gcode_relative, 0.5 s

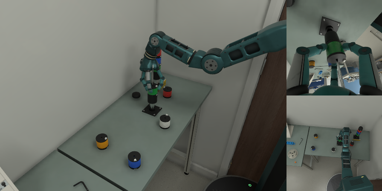R 590 -155 136, -16 35 -92, -79 52 33, 48, tips 0 -31 152, 29 17 152, -29 16 152. Camera 515 754 718, 11 -82 -56, -99 -13 -1

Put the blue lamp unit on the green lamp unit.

G91 G1 X13.5 Y-7.8 Z42.4 A0.0 B0.0 C0.0 S71.0
M100 (thumb) 0.0 -12.6 0.2
M100 (index) 10.2 6.2 0.3
M100 (middle) -10.2 6.3 0.3
